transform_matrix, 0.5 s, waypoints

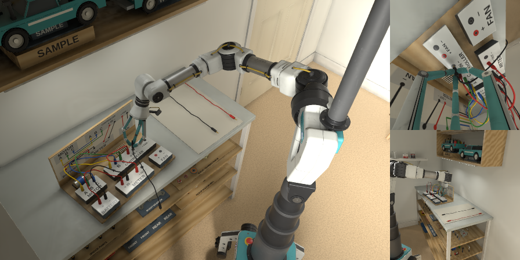R 695 -160 882, 17 32 -93, 5 94 33, 6, tips 0 -7 199, 10 6 199, -8 6 199. Base. Camera 284 821 2107, 9 -67 -73, -98 -19 4
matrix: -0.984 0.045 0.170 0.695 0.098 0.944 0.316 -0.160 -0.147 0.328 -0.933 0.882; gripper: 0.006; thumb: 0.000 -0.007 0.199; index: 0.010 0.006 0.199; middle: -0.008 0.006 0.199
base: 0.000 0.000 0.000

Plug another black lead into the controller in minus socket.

matrix: -0.992 0.063 0.105 0.695 0.083 0.978 0.190 -0.160 -0.091 0.197 -0.976 0.880; gripper: 0.000; thumb: 0.001 0.002 0.196; index: -0.010 -0.003 0.190; middle: 0.007 -0.001 0.193
